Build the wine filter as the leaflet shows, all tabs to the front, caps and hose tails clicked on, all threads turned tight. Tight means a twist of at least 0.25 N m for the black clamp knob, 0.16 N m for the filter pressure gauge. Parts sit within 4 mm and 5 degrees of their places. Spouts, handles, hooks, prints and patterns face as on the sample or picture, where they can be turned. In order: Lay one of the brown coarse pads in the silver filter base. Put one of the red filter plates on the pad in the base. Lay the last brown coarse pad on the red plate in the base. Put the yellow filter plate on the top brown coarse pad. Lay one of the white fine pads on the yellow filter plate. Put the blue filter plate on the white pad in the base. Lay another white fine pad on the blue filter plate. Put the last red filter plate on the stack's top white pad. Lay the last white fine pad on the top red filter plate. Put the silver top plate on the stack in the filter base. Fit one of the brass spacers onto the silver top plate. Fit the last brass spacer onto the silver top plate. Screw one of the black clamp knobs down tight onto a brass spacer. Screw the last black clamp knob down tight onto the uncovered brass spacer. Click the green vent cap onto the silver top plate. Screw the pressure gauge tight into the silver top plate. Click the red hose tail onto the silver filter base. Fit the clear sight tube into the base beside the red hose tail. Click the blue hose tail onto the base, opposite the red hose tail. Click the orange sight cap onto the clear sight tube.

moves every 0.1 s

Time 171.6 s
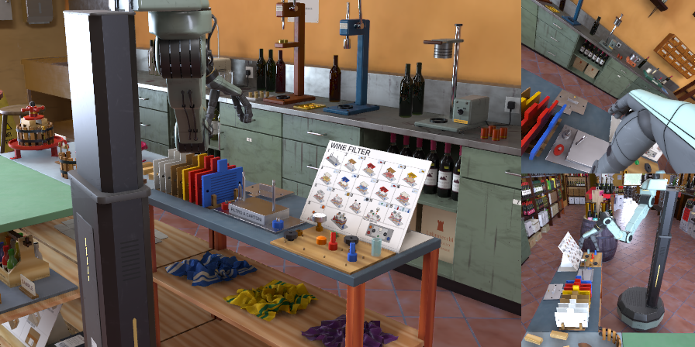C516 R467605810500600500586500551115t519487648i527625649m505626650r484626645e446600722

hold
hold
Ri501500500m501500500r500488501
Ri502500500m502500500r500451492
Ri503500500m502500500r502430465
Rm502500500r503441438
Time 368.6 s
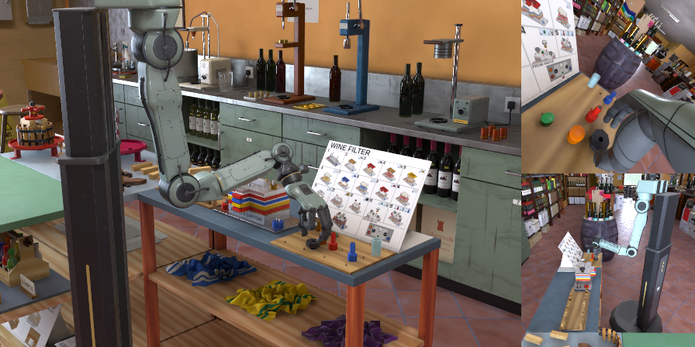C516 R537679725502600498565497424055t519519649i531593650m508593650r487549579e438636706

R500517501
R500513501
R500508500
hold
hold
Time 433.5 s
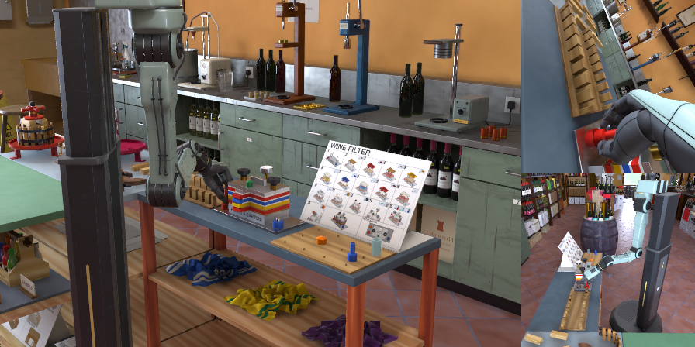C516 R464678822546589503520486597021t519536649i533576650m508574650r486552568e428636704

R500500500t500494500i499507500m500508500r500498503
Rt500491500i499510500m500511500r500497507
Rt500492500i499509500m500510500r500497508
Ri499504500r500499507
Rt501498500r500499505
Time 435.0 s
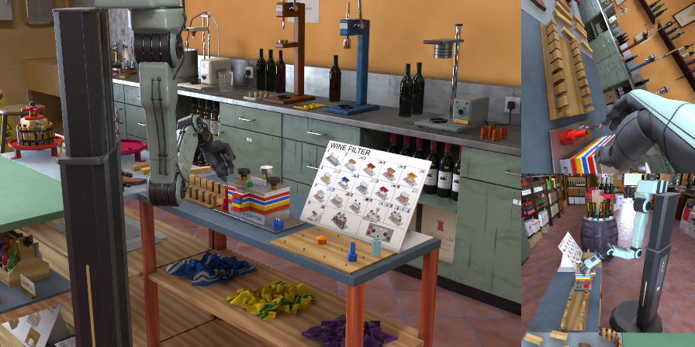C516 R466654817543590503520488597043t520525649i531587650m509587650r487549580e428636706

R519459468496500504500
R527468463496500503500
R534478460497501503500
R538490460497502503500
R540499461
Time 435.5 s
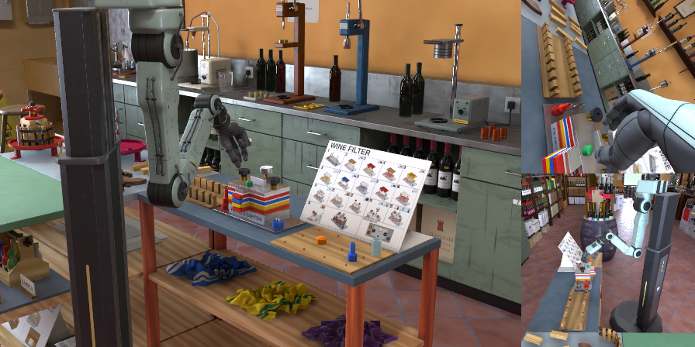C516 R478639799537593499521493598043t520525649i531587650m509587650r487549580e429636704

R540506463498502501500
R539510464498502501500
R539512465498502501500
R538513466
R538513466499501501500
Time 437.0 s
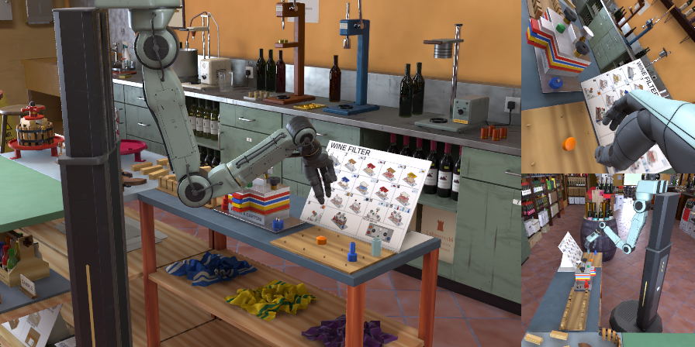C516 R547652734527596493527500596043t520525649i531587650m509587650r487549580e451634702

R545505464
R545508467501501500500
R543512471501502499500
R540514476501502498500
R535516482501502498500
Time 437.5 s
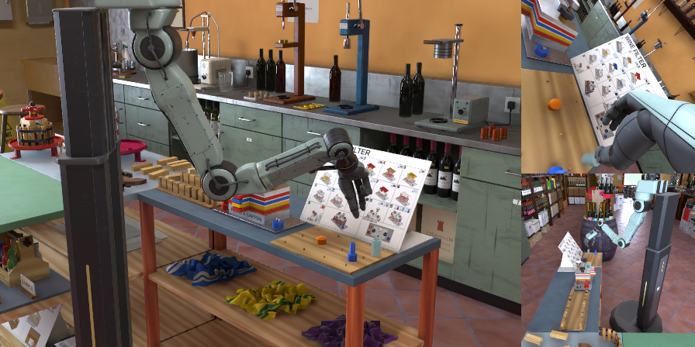C516 R570657716526596494529498596043t520525649i531587650m509587650r487549580e470627696

R530518486501502497500
R524521490500502497500
R517522493500502498500
R509519497
R502513500500500499500
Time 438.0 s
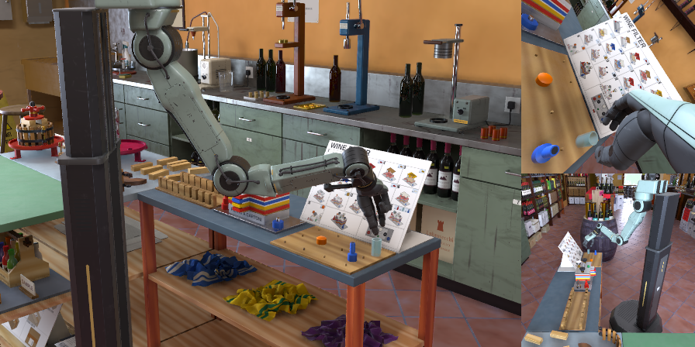C516 R582668710528596495532496595043t520525649i531587650m509587650r487549580e477624694

R499506501
hold
hold
R500500501
hold
hold
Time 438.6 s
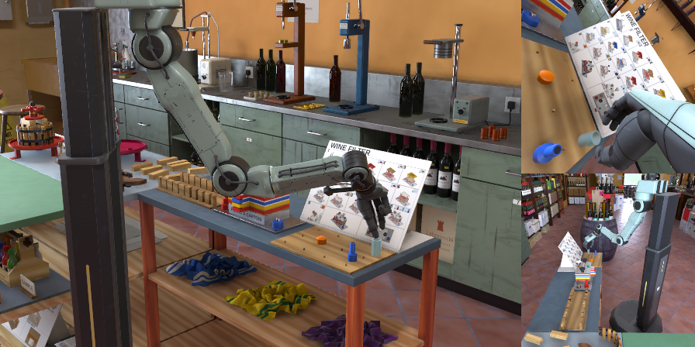C516 R582669711529596495531496595043t520525649i531587650m509587650r487549580e476624694

R500506501
R500512502
R500518502
R500520501
R500516500
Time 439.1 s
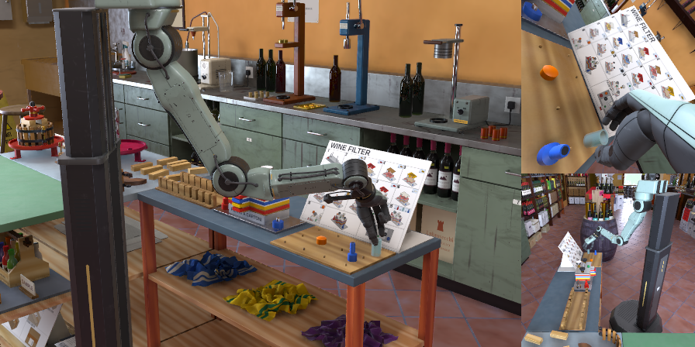C516 R582676711529596495531496595043t520525649i531587650m509587650r487549580e476624694

R500510500
hold
R500501500
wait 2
Rt500502500i500499500m500498500
Rt500505500i500496500m500495500
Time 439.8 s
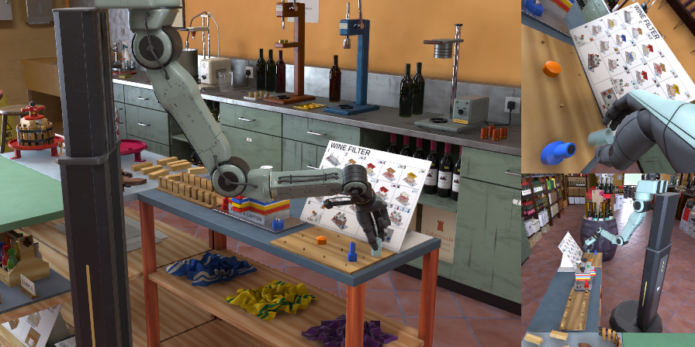C516 R582679711529596495531496595042t520526649i531587650m509587650r487549580e476624694

hold
Rt500504500i500496500m500495500
Rt500504500i500496500m500495500
Rt500504500i500496500m500495500
Rt500504500i500496500m500495500
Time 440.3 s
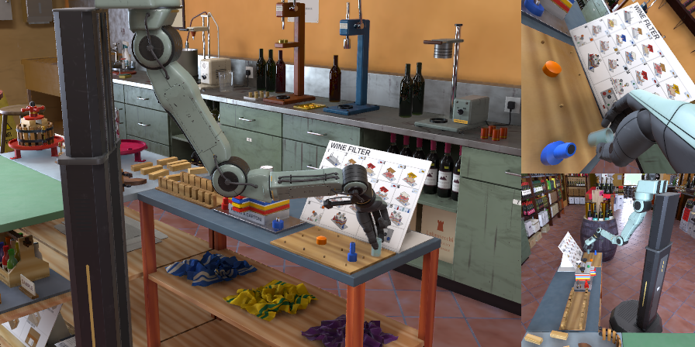C516 R582679711529596495531496595028t520532649i531580650m508578650r487549580e476624694

Rt500504500i500496500m500495500
Rt500499500i500496500m500499500
Ri500496500
Ri500495500
Rt500505499i499500500m500498499
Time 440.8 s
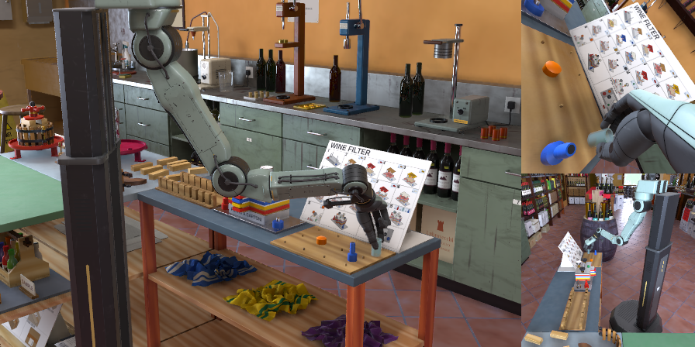C516 R582679711529596495531496595025t520532649i531575650m509576650r487549580e476624694

Rt501511498i499499499m499495498r500500498
Rt501514497i499497499m499494498r500500496
R500499500t501511497i500495498
R500494500m500494498r500500496
R499487501t500510498r500500497
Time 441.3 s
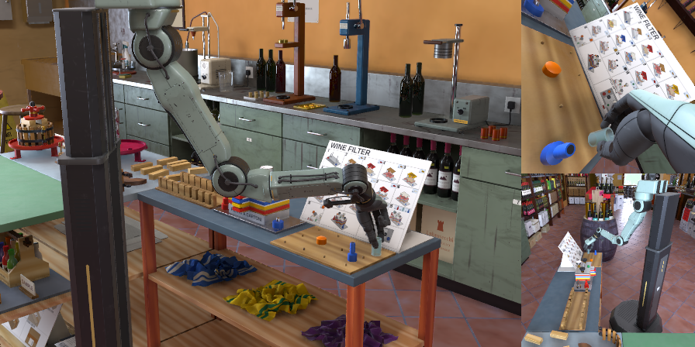C516 R582678711529596495532496595022t520535648i531575650m508575650r487549575e476624694

R493480510i499495499r500500497
R485476522r500501497
R477476533t501511497r500501497
R470479539499501501500t501513497i499494499m500493498r500501497
R465481541t501514496i499493498r500501497
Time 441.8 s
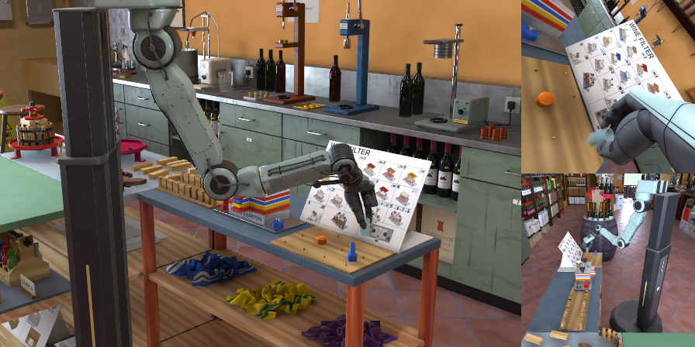C516 R573666725529596493532497595022t520535649i531575650m508575650r487550570e467628699

R461482540498501502500t501515496m500492497
R459483538r500501498
R458483538498500502500r500501499
R458482538498500503500
R459482539498501503500
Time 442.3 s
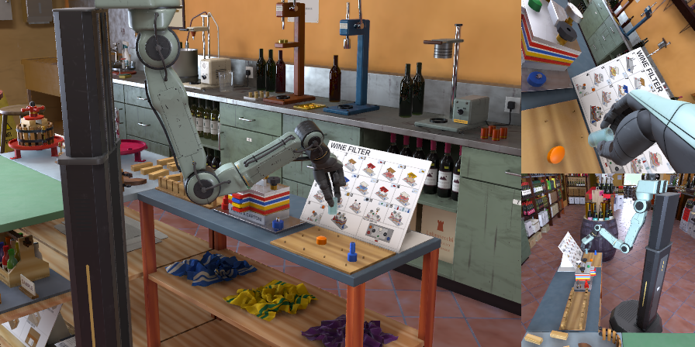C516 R550656746526596489534502594021t520535649i531575650m509575650r487551567e453633706

R461481540498501502500
R462481541499500502500
R464479542499500502500
R466479543
R468479545500500501500
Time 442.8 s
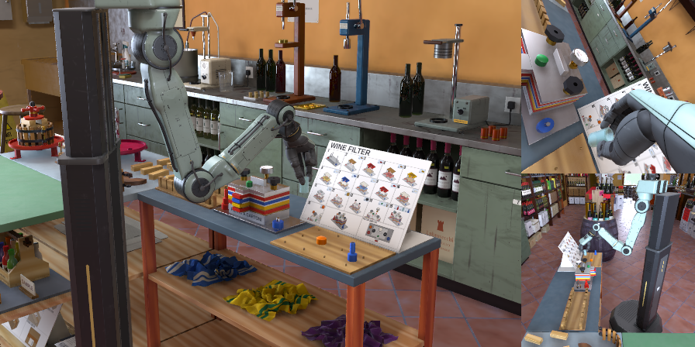C516 R530645769523596486535505594021t520535649i531575650m509575650r487551567e448634712

R469480546500501501500
R470480547
R471481548
R472483549501500500500
R471486549502501500500
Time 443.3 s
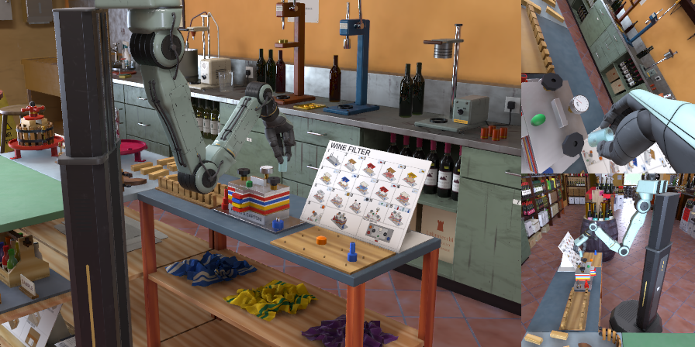C516 R514635796523596485536506593021t520535649i531575650m509575650r487551567e450631725

R470490550502501499500
R468495549502500499500
R466502547503500498500
R465510544504500498500
R464519536503500498500
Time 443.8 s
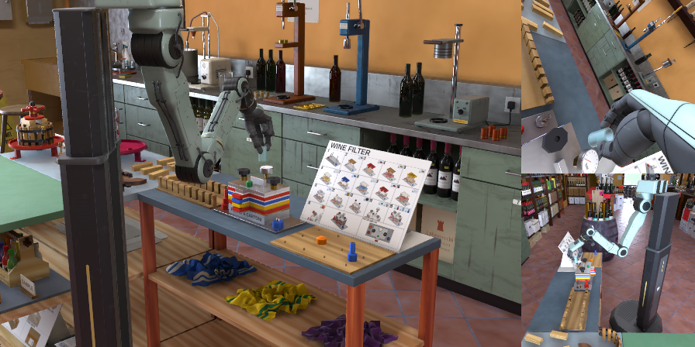C516 R498633821525596488538502593021t520535649i531575650m509575650r487551567e445628737

R464526528503500498500
R468530518503500499500
R473531510503500499500
R478530505
R482529503501500499500t501513496i499494498m499493497
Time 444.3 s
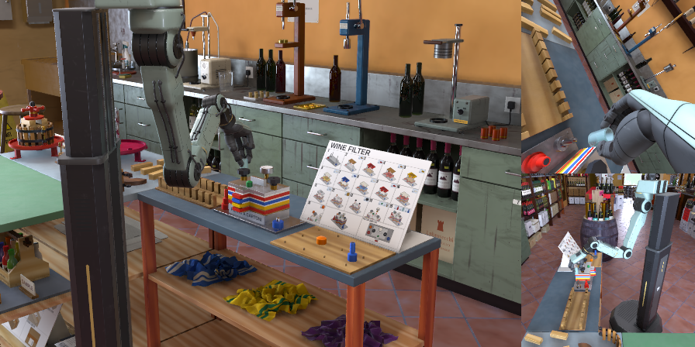C516 R480649833528596492538497592021t520535649i531575650m509575650r487551567e436631733

R489524501t501511497i499495498m499494497
R496517500501500500500t501510498i499496499m500495498
R500508500
hold
hold
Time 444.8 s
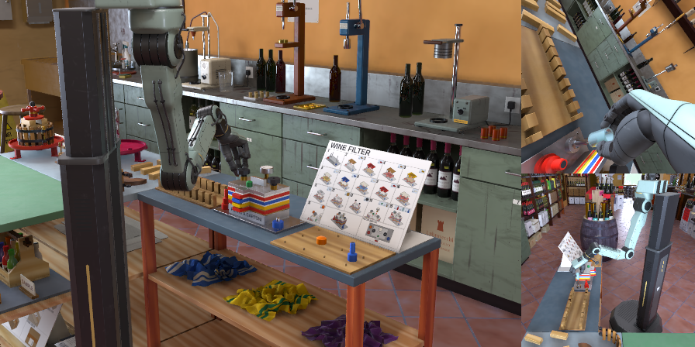C516 R477657834529596492538496592022t520534649i531575650m509575650r487551567e434632730

R500500500
hold
hold
hold
R500502499500500503500
R500505499501500505500
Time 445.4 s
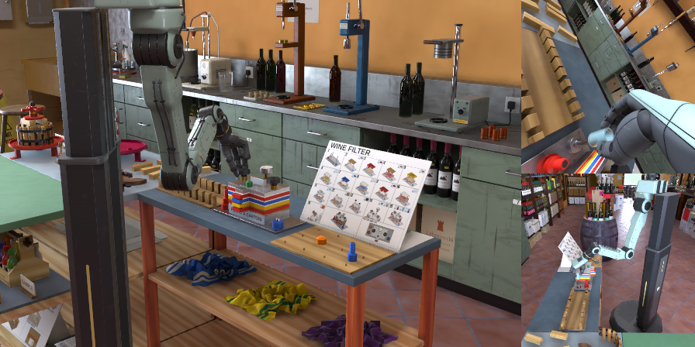C516 R477658834526596493538497592022t520534649i531575650m509575650r487551567e435632730

R501511499
R501517499500500501500
R500520499
R499520500
R500516500
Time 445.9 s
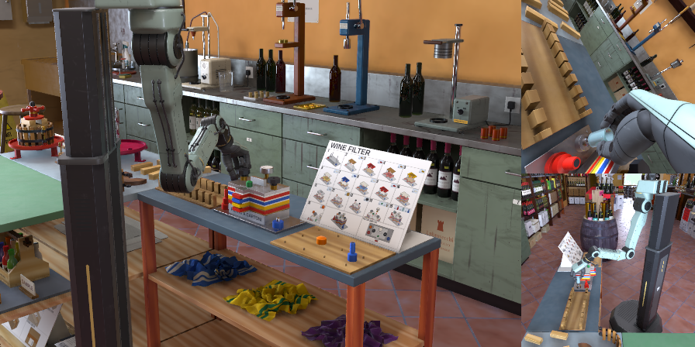C516 R477667833524597493539497592022t520534649i531575650m509575650r487551567e435632727

R500511500
R500506499
hold
hold
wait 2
R500502501
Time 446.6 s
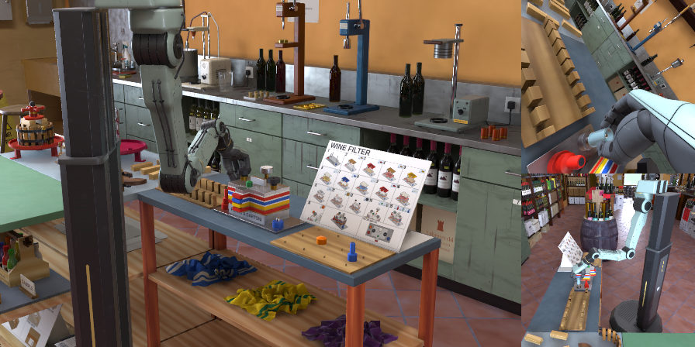C516 R477669833524597493538497592022t520534649i531575650m509575650r487551567e434633726

R500504501
R500505501
R500505500
R500505500
R500505500
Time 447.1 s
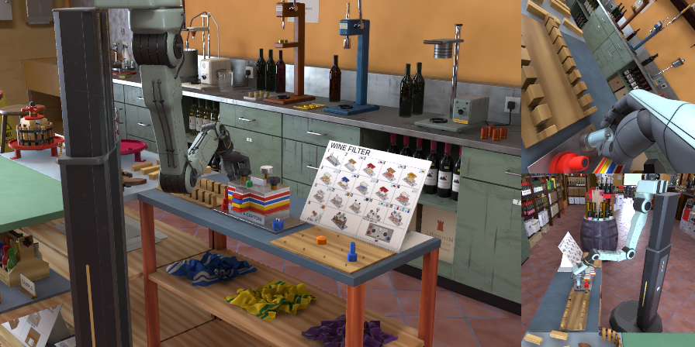C516 R477672834524597493539497592022t520534649i531575650m509575650r487551567e434633726

R500504500
R500503500
hold
hold
hold
Rt500505499i500498499m500497499
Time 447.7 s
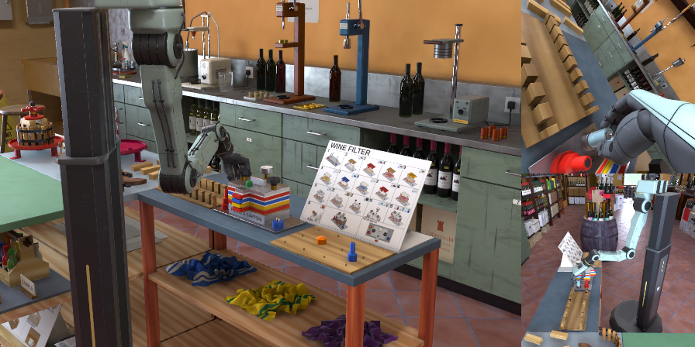C516 R477673834524597493539497592022t520534649i531575650m509575650r487551567e434633726

R500499500t500499500i500499500m500499500
Ri500501500m500501500
R500499500
Rt500500499i500502500m500502500
R500498500t500499500i500502500
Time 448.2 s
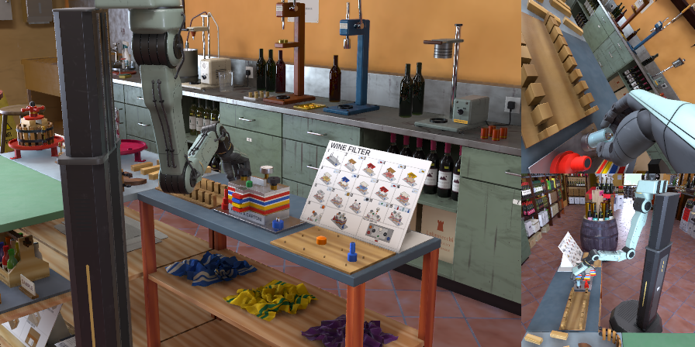C516 R477673834524597493538497592026t520532649i531577650m509577650r487551567e434633726

R500494500t500495500i500505500m500506500r500500501
R500488499t500493500i500508500m500509500r500498506
R501478498t500495500m500507500r500499506
R503470496t500498500r500499507
R507460490499501501500r500499506
